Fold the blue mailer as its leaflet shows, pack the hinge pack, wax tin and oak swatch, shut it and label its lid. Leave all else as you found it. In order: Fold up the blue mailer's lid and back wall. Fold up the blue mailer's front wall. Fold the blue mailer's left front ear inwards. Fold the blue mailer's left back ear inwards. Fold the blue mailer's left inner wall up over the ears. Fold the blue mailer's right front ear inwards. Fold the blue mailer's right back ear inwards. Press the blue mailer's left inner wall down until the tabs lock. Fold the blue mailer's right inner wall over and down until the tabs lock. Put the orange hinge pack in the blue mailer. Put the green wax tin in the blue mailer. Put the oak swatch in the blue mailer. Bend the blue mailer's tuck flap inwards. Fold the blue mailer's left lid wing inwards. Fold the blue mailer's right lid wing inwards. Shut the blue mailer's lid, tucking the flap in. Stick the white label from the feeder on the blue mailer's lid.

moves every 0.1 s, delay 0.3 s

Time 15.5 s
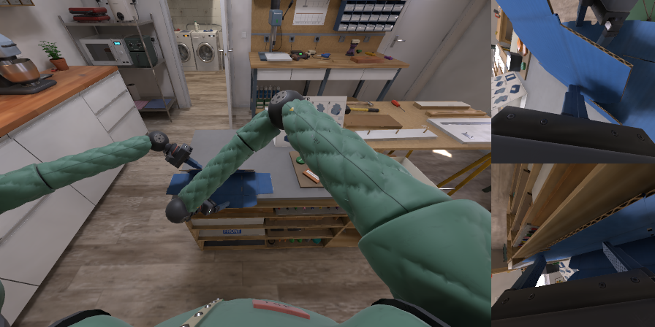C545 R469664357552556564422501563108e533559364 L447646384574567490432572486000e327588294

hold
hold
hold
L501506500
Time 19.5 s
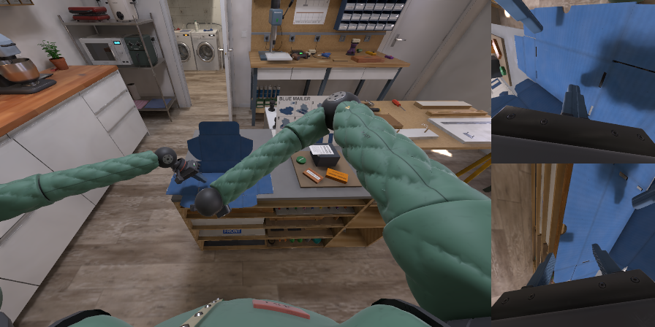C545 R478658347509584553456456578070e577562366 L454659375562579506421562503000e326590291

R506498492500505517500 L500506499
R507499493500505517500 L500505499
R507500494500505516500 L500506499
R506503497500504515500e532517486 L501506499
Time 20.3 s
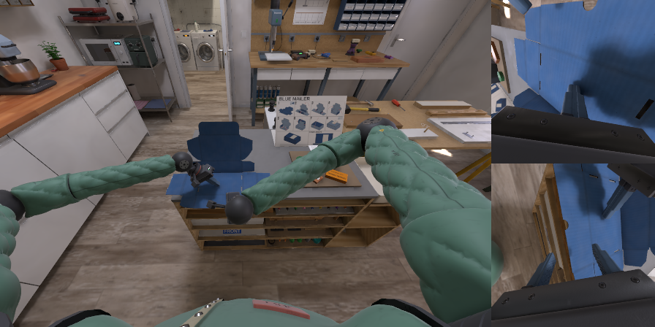C545 R483659342475580554495443582070e607578357 L466665375562578505421562502000e333596299

hold
hold
hold
hold
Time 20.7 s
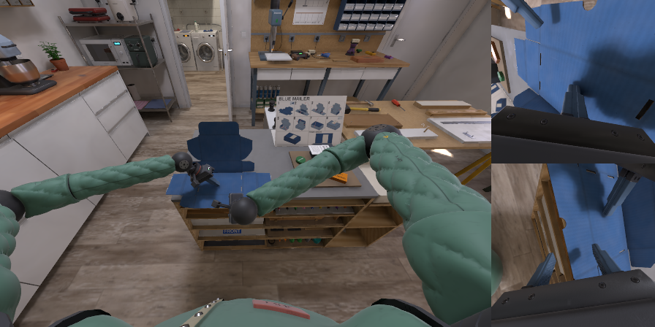C545 R483663345471579555499443582070e611582354 L466665375562578505422562502000e333596299

hold
R501499500
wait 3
R501507512
R501512523500499500500
R501507522e503494500
R501496513
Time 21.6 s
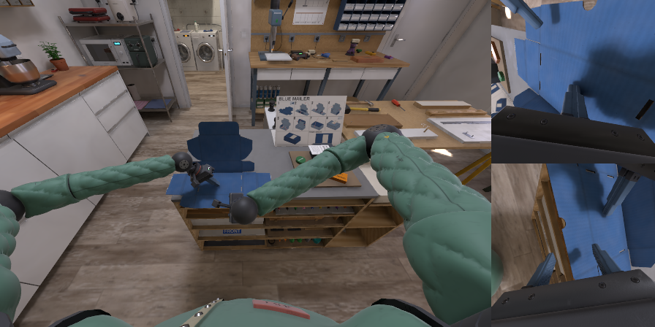C545 R483663345471579555499443582070e611582354 L466665375562578505422562502000e333596299

R501486506
R501480502500500500496
R501478504
R500478507500500500489e502484502
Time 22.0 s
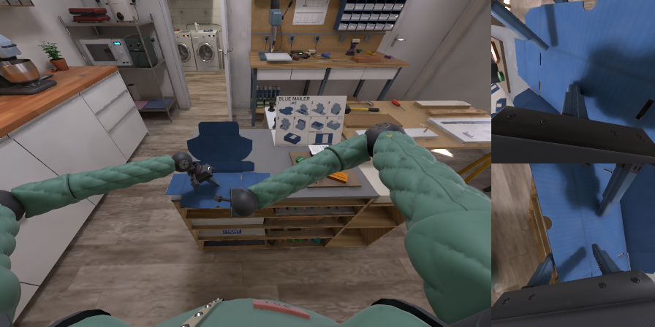C545 R483666354471579554498443582070e613580354 L466665375562578505422562502000e333596299

R500481510498500500500e502482502
R500488512494500500485e503483501
R500497513487500500500e503482501
R500505512480500500483
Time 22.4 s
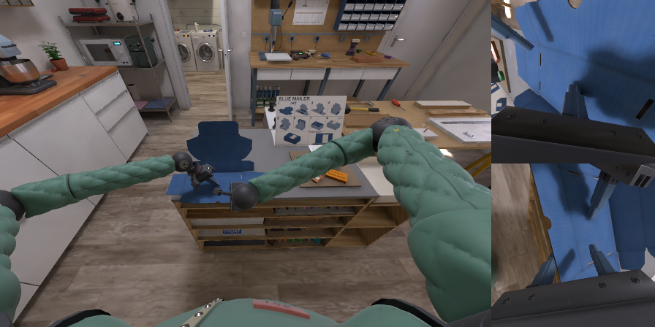C545 R483658355471579554498443582059e614574355 L466665375562578505422562502000e333596299

R501511510476500499500
R501513507473500499485
R500513504475501500500
R500512502478501500495e495502502
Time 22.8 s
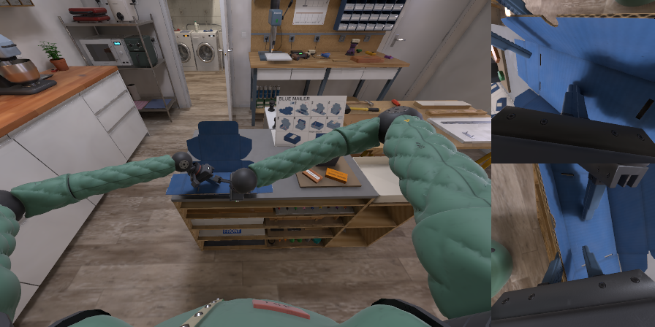C545 R483656360472588538498460591029e616566355 L466664376562578505422562502000e333596299

R500510498486500499500e493502503
R500505497494500499490
R501502497498500499500
R501502497 L500503498
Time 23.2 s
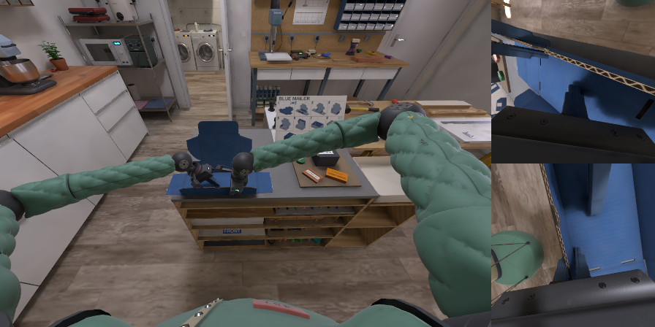C545 R483662362473596505498494600010e615564355 L466665375562578505422562502000e333596299

L496494499
R501502498 L488485501500500502500
R501502505 L473482508500499502500
R501502513 L462484516500499502500
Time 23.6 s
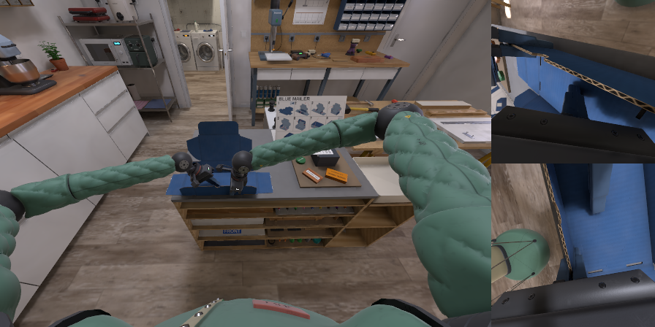C545 R483664361474596500498499600003e614564356 L466665375562578505422562502000e333596299

R500502521 L454489522500500503500e491487493
R500501525 L452492524500500503500e493488495
R501501525 L452494518499500503500e492489492
R501501519 L452495508498500503500
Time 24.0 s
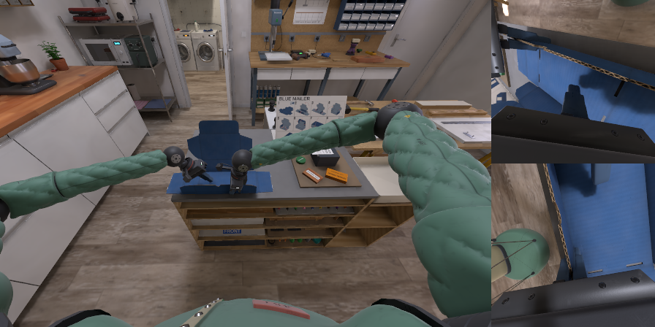C545 R483664364474597500498500600003e614564356 L455659379560579506420560501000e328592295

R501503509 L453496496497500504500
R501505502 L455498486497500504500
R501507499 L463499477498500504500
R501509499 L475500470499500504500
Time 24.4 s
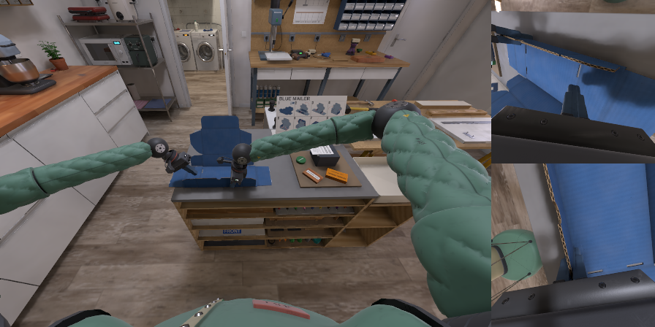C545 R483664373474597499498500600003e613564356 L434657386557582504418557500000e324585289

L488501461499500504500
L498502458499500503500e490491479
L502501471
hold
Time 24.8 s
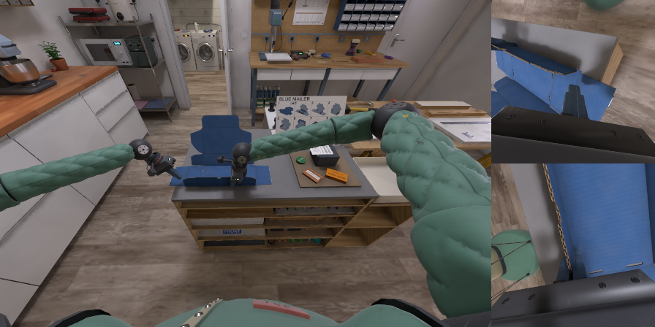C545 R483664375474597500498499600003e613564357 L418657378552585502415552499000e317581278

hold
L501499500
hold
hold
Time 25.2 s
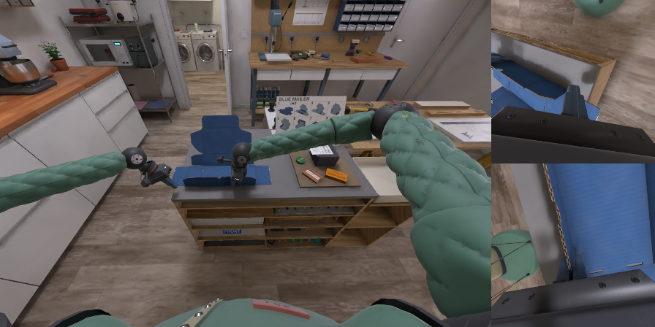C545 R483664375474597500498499600003e613564357 L418657367550586501414550498000e314577271

L502498500
hold
L502499500
hold
hold
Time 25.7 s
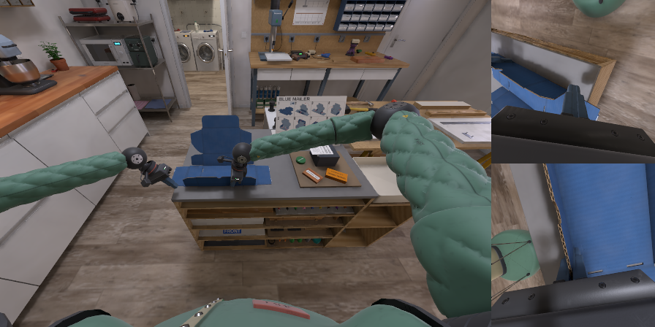C545 R483664375474597500498500600003e613564357 L418657367550586501414550498000e314577271

hold
L520504499
L537508499
L534508508
L518504519
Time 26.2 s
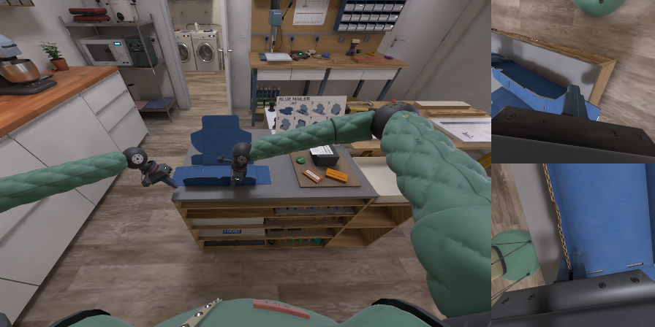C545 R483664375474597500498500600003e613564357 L418658367550586501414550498000e314578271

L508501527
L505499530e514507526
R501509499 L512498530e516507529
L520498527
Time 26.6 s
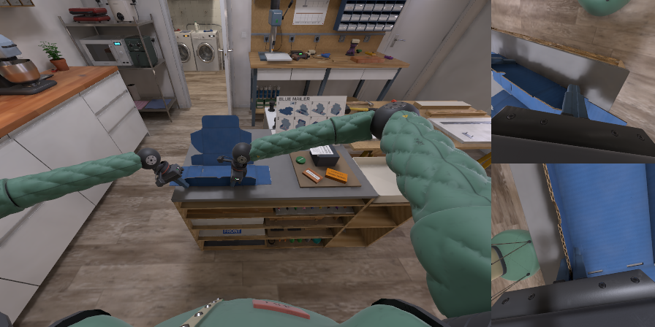C545 R483664375474597500498500600003e613564357 L430661371550586501414550498000e318583280

L528498517
L531498508
L533498497
L531499487
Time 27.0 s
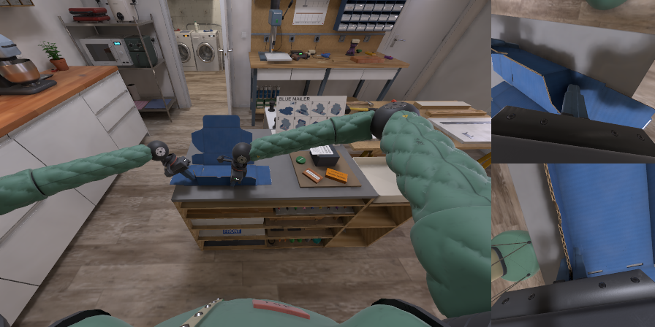C545 R483664375474597500499500600003e613564357 L435661383550586501414550498000e325586291

L525499480
L516499479e501501501
L508499486
L503498497
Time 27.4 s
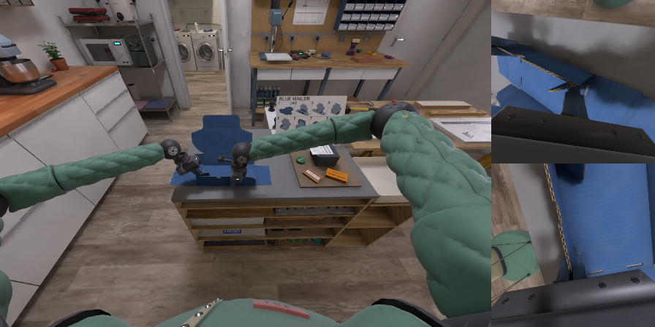C545 R483664375474597500499500600003e613564357 L448661383550587501414550498000e330590298

L498495519503500498500
L492491540507500496500
L481489545510500494500
L471489538511501493500
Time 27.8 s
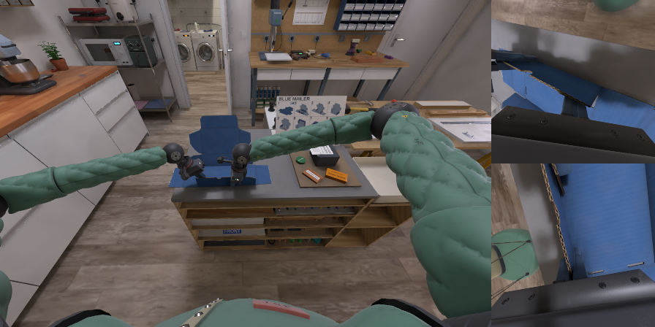C545 R483665375474597500497499600003e613564357 L452661378550587501414550498000e329589297

L460491524510501493500e488496483
L453493514510501494500
L452497512509501494500
L455500516509501494500
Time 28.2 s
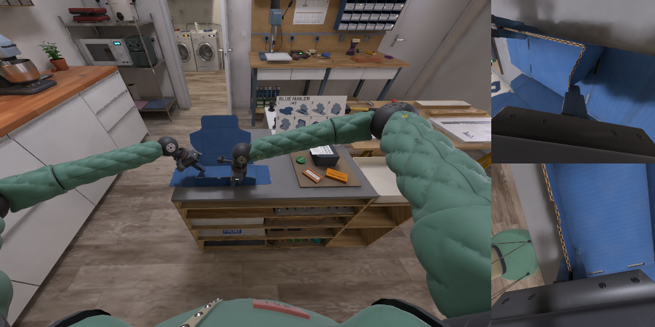C545 R483665375474597499497500600003e612564356 L444657394557581512418557506000e329590296

L464503527508501495500
L474505537507501496500
L489506544505501497500e519518524
L501506545504500498500e524517532
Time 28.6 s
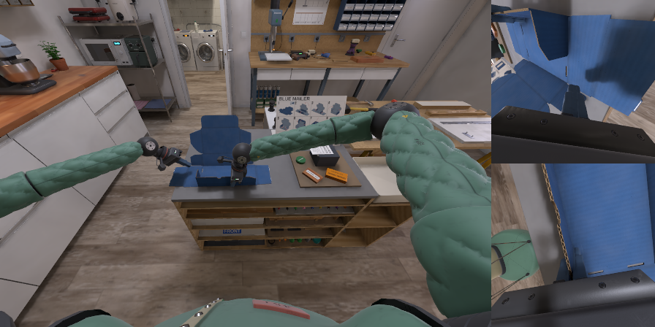C545 R483665375474597500497499600003e613564357 L424656402565573521424563515000e323589285

L517505531504500499500
L527504512504500500500
L523502491504500501500
L515501476503500501500
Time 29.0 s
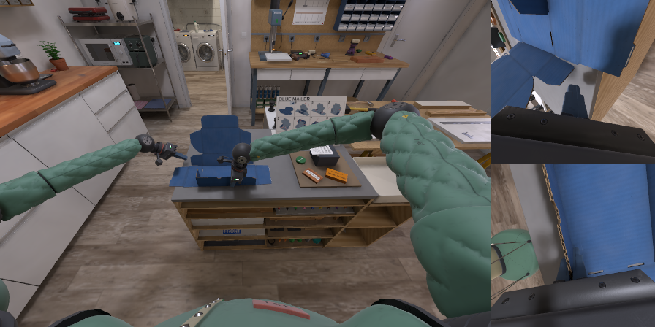C545 R483665375474597500497500600003e613564357 L417659419569568526428565522000e328595292

L508500468502499501500
L508501465502499501500e489495484
L512499468502499501500
L517497472502499502500
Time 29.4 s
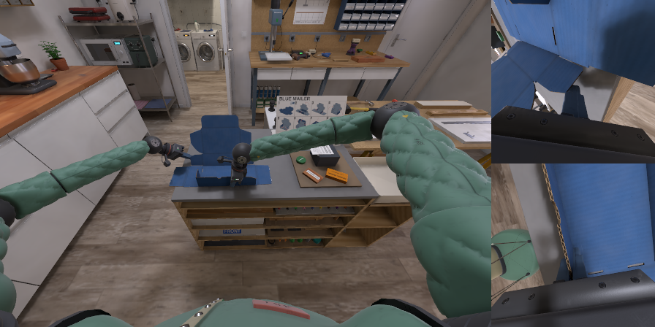C545 R483665375474597500498500600003e613564356 L425661418569567529427564525000e329597293

L525496475502500502500
L531496480
L534497490
L536499500e515509522
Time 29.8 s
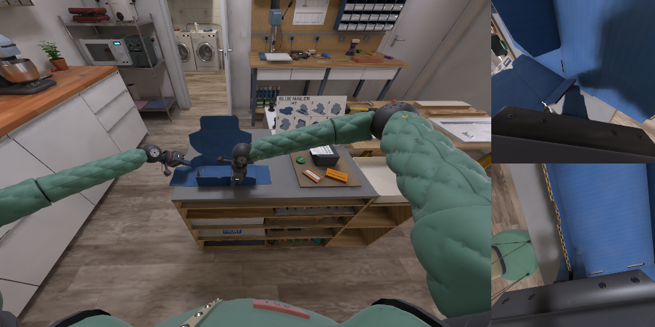C545 R483665375474597500498500600003e613564357 L430661405567567533426562526000e324593286

L533501510e519510527
L526501517
L515501512
L505498502500499501500
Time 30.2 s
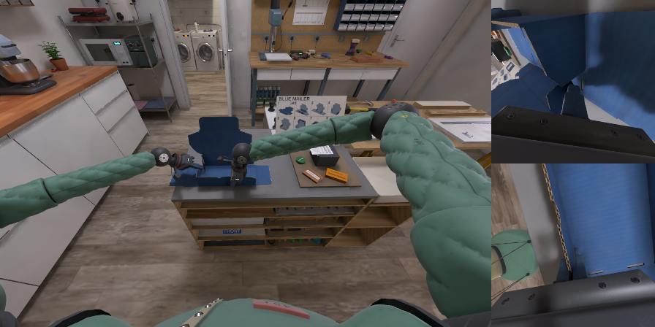C545 R483665375474597500498500600003e613564357 L444660401566567533425561526000e327594290

L500488489496498506500
L497477479492496511500
L493470475491495513500
L487468475490495513500
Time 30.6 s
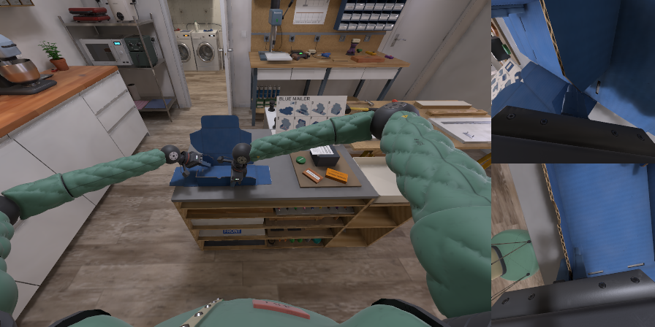C545 R483665375474597500498500600003e612564356 L450661405566568533425560526000e331597295

L479473479490497510500
L470479483489498508500e491479495
L462491487489499504500
L457499490490500500500
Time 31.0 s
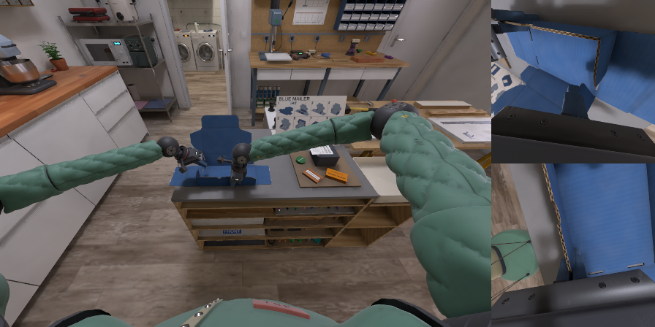C545 R483665375474597500498500600003e612564357 L447650396551581528414549514000e327587296

L453506490491500499500
L453509490492500498500
L454512490493501498500
L455514490494500498500e492498483
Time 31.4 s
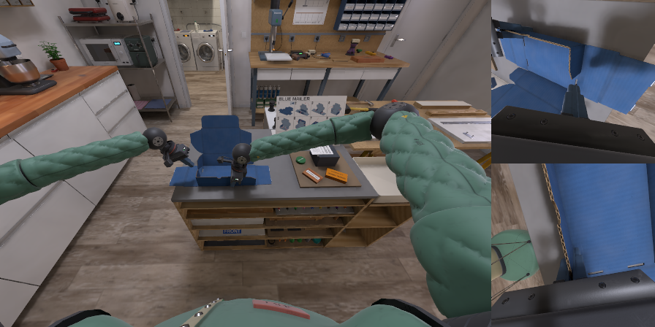C545 R483665375474597500498500600003e612564357 L431646390545588515411545505000e322580289

L459518490495500498500e494498487
L462520490496500498500
L472523491497500499500
L484523493498500500500
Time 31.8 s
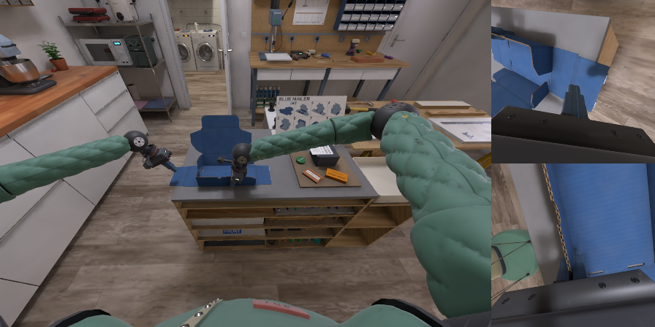C545 R483665375474597500498500600003e613564357 L411651386548587506412548500000e317578279

L494515496
hold
hold
hold
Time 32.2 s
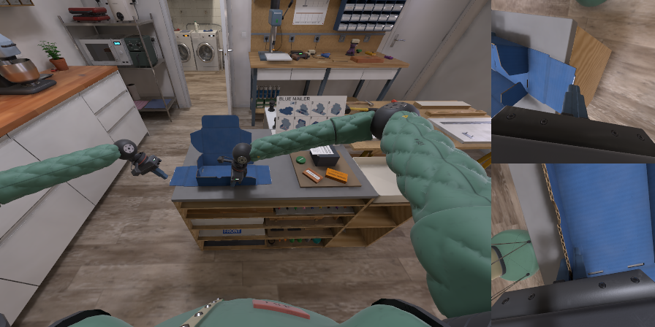C545 R483665375474597500498500600003e613564357 L399661382550587502414550498000e315578274

R501496499 L501500498
R501485499e499493501 L501502497
R500477498e498486502 L503502497500500499500
R501477497 L506501498500500498500
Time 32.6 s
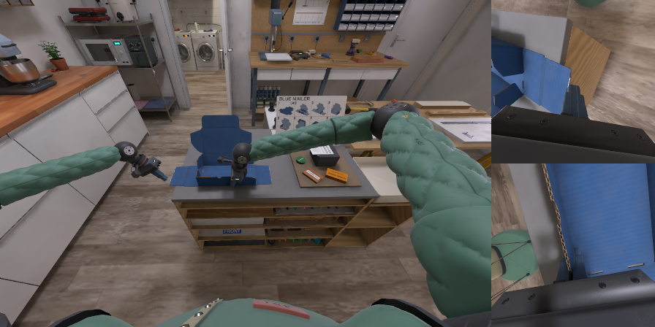C545 R483665375474597500498500600003e613564357 L398663382550587502413550498000e315579274

R501486498 L513500499500500495500
R501495499 L518497500500500491500
R500506499 L516495502500500487500
R500512499 L512492505501500484500
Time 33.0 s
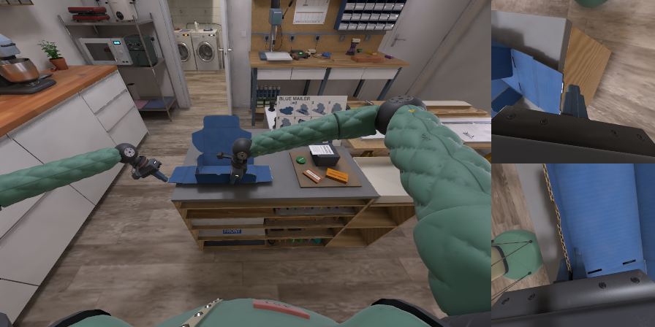C545 R483658374474597500498500600003e614559356 L399664381551586501414551498000e315579273

R498513499 L512490507501500484500
R497511499 L513489509501500487500
R500510499 L511484512
R501508498 L512478514501500498515e507501517
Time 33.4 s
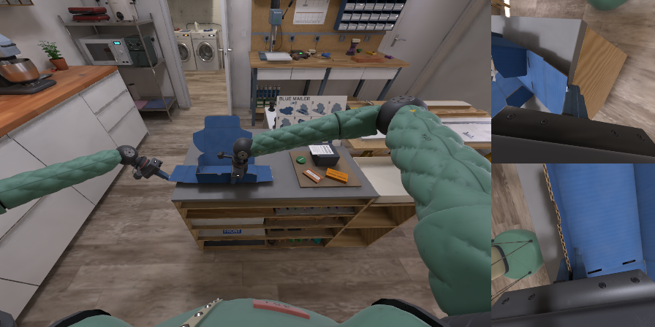C545 R484659375475597500499500600003e614560356 L404662382566575502425566498000e316582272

R502507498 L513473514504500502500
R501507498 L513471514507500506535
R501506498 L514471512510499509500
R501506498 L517472511512499511524
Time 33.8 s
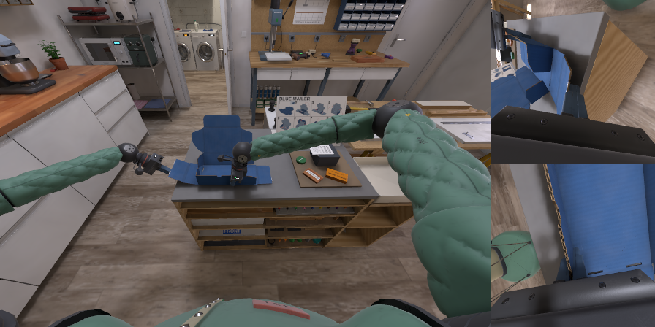C545 R483663375474596500499499600003e614563356 L409656387574567502433574498000e317584275

L521477512514498512500
L524480515517497512512
L528484516518497512500
L531488515518496511500
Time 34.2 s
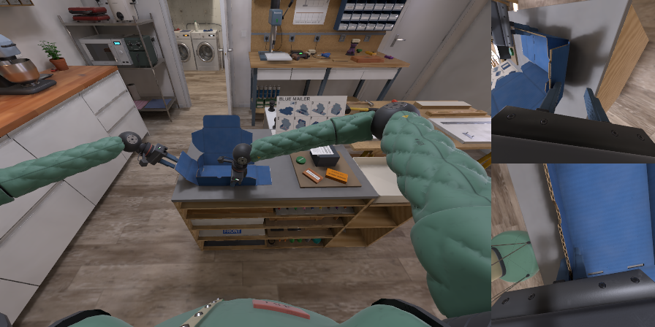C545 R483665375474596501499499600003e613564356 L415645393565575513424565507054e317580278

L529490511516491509500e508502517
L526491505513487506500
L526497502508487504500
L525505500503488502500
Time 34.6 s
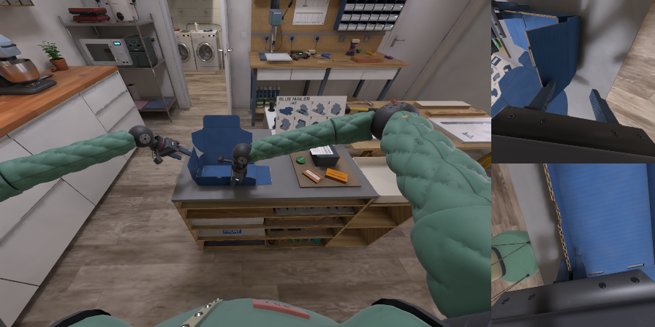C545 R483665375474597501499499600003e613564356 L427639400550579535414547518066e319578284

L524512499500488502500
L522516498499489502500
L519519498499494500500
L516518499499498500496
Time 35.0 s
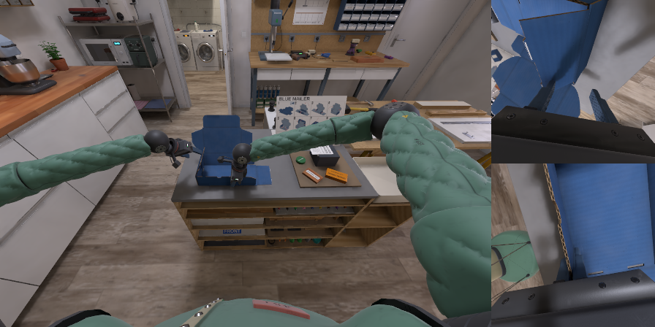C545 R483665375474597500499499600003e613564357 L437638402537577553408539507066e323582290

L509514499500500505500
R501506498499499500540 L505510499499500510500e511503517
R500501497499498500540 L504509499499501509500
R501494496498498500540 L503509499
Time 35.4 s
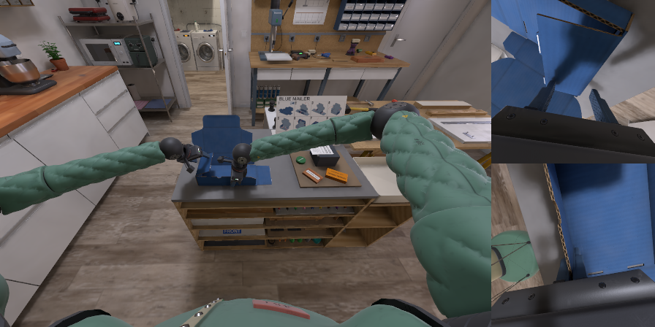C545 R483665375474597501499499600003e613564356 L445645401530577556408538497065e328589296

R501480497499499500500
R503467496500499500476e506483499 L501509499498500502500
R505464494502495501500e507480498
R507468495503490502500e511484496 L501508499
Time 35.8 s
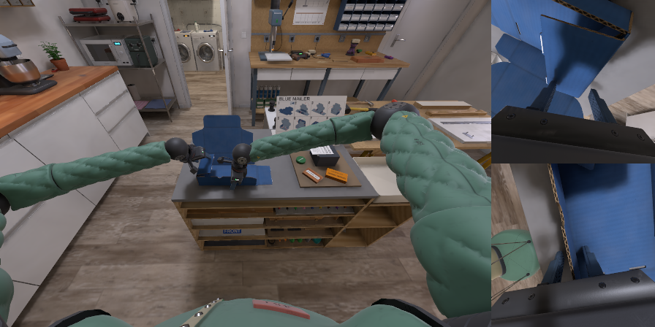C545 R483664375474597499497500600044e613564357 L446645402524579557405531498062e330589299

R509471495505483504500e514486494
R511473495506479505500
R511474495507477505500
R512477494508475505480
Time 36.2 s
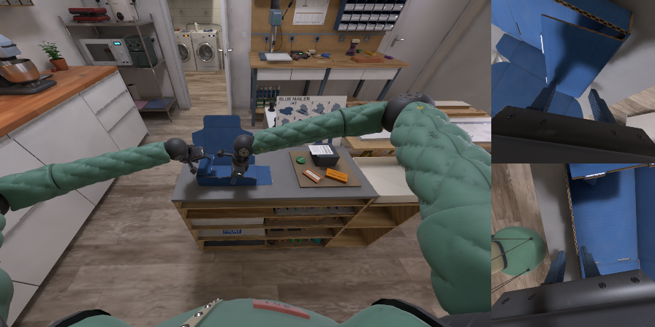C545 R485651373473596500490497599021e617556355 L446646402525579556405532497062e330589299

R521489491510472505500
R531499489513468505500e536504480
R537505488515467506500e538505475
R537506488515466506500e538507473
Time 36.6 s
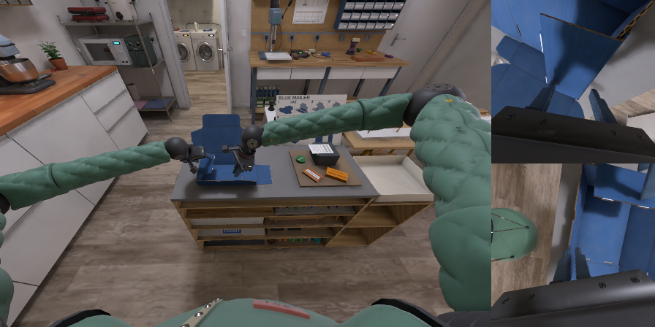C545 R489639370466594499458485589000e626550350 L446645401525579556405531498064e330588299

R536509487515466506500e538511471
R534511489515466506500e534510472
R529521492515468505500e526515477
R525528494515470505500e518517482
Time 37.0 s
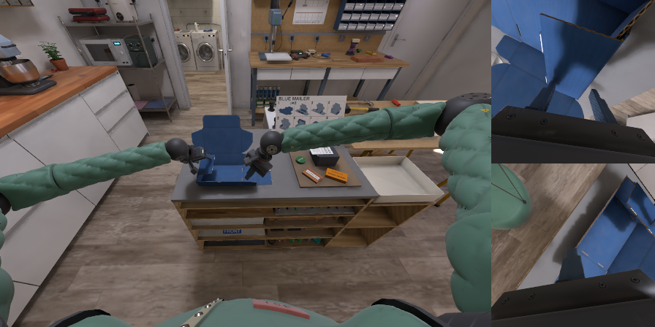C545 R503642366458591500424465554000e643552339 L446646401525579556405531498064e330589299

R514520496510482503500e510513490
R505506499504493501500e502505498
R499500499
hold
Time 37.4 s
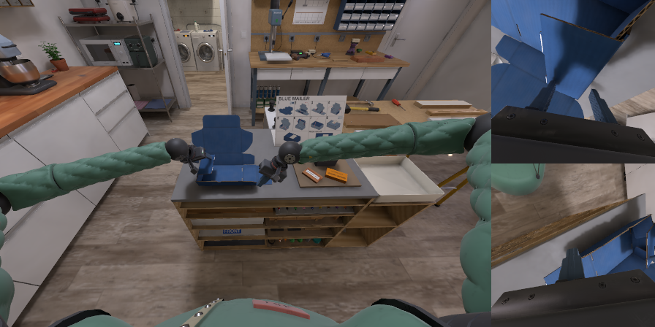C545 R516650362451587498413451504000e655557328 L446646401525579556405531498063e329589299

hold
hold
hold
R499499498
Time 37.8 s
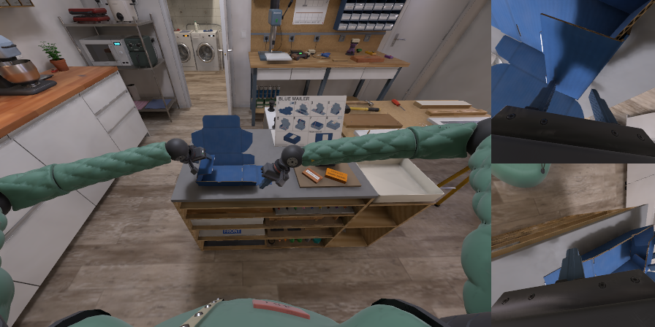C545 R517652362450587498414450497000e656559327 L446646401525579556405531498063e330589299

hold
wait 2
R489513502500502500500 L498505500499502500500
R478525505 L499505500500503498496
R475521510500501500500 L498505500501503496500
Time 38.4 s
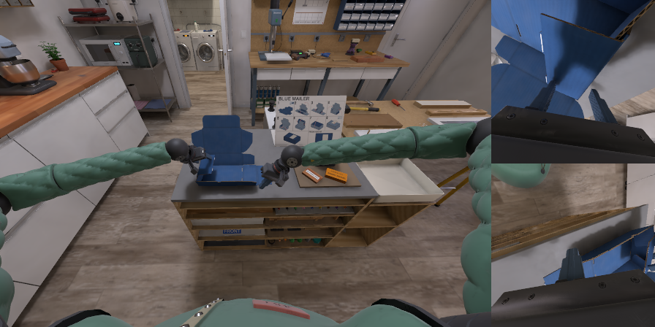C545 R517652362450587498413450497000e656559327 L446646401525579556405531498063e330589299

R480510518 L498505500501503496500
R488502526e481501516 L498504500500502498495
R494499531
R491498533
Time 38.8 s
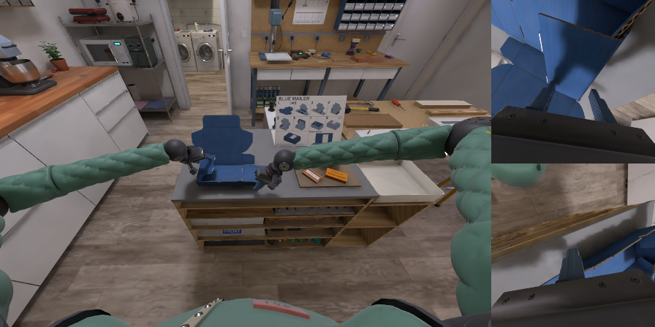C545 R510660365450587499413450499000e649564333 L447647402530577556407536501061e329589297

R484499530
R475499520
R469499510 L499503498
R466499499e470504519
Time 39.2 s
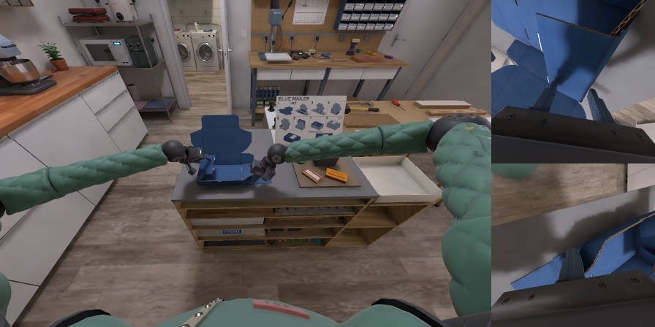C545 R505661378450587499413450499000e642564339 L447647402534576556408539503057e328590296

R468498489e474502516
R475497480e481502511
R484496477e489503506
R493497484e494503503
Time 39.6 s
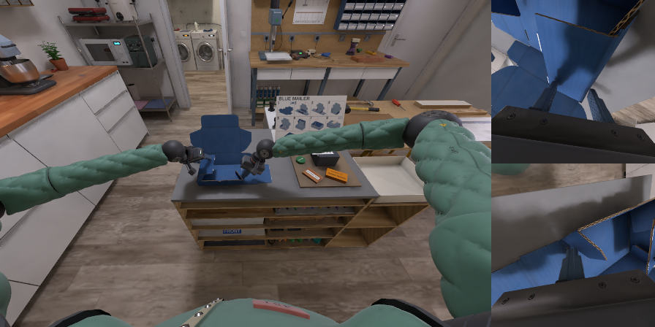C545 R493661383450587499413450499000e631565346 L447647402533576556408538503057e328589296

R499499497e496503502
R503497520502501502500e497504501
R506495540505502504500e501505499
R515492547505505506500e509507494
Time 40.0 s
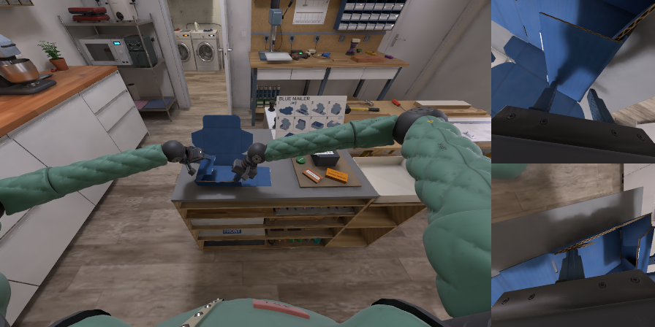C545 R485660376450587500413450499000e627565349 L447647401534576556408539503057e328589296

R524490542504508507500e519507488
R536491530503510508500e529507481
R544493517502509509500e535509475
R549495513501508509500
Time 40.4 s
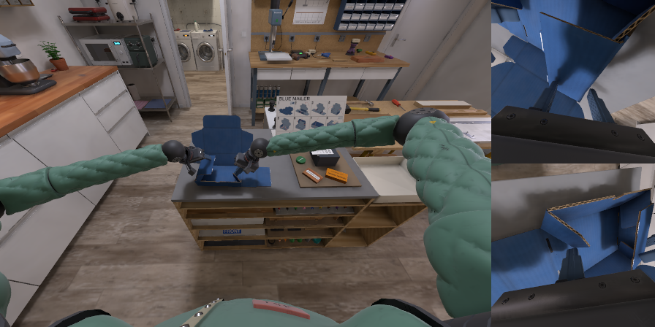C545 R488659389446584505416446500000e629565348 L447647401534576556408538503057e328589296

R548498514501508508500
R541502521501507508500
R533504531501506508500
R519507539501504506500
